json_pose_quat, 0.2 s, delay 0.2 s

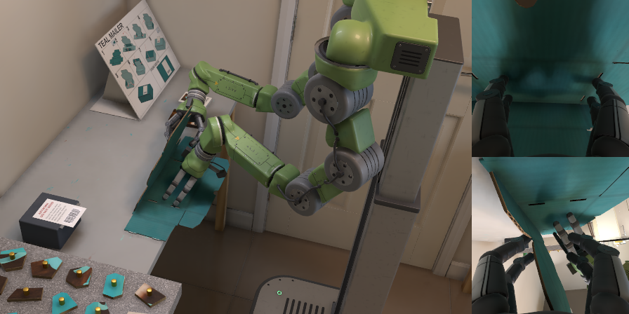R 519 -75 80, -2 87 -49, -100 2 8, 57, tips 19 -37 146, 18 36 147, -18 36 146, -18 -35 147. L 482 47 23, 45 -1 -89, 0 100 0, 126, tips 17 75 146, 18 -75 147, -18 -74 147, -18 74 147. Base. Camera 63 1290 1135, 16 -78 -61, -96 -26 7
{"right": {"position": [0.519, -0.075, 0.080], "rotation": [0.334, -0.591, 0.630, 0.377], "gripper": 0.057, "thumb": [0.019, -0.037, 0.146], "index": [0.018, 0.036, 0.147], "middle": [-0.018, 0.036, 0.146], "ring": [-0.018, -0.035, 0.147]}, "left": {"position": [0.482, 0.047, 0.023], "rotation": [0.232, 0.002, 0.973, -0.003], "gripper": 0.126, "thumb": [0.017, 0.075, 0.146], "index": [0.018, -0.075, 0.147], "middle": [-0.018, -0.074, 0.147], "ring": [-0.018, 0.074, 0.147]}, "base": [0.000, 0.000, 0.000]}

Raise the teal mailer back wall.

{"right": {"position": [0.498, -0.077, 0.064], "rotation": [0.348, -0.664, 0.581, 0.316], "gripper": 0.042, "thumb": [0.019, -0.032, 0.146]}, "left": {"position": [0.474, 0.048, 0.013], "rotation": [0.369, 0.003, 0.930, 0.001], "gripper": 0.118, "thumb": [0.020, 0.068, 0.149], "index": [0.018, -0.070, 0.149]}, "base": [0.000, 0.000, -0.001]}
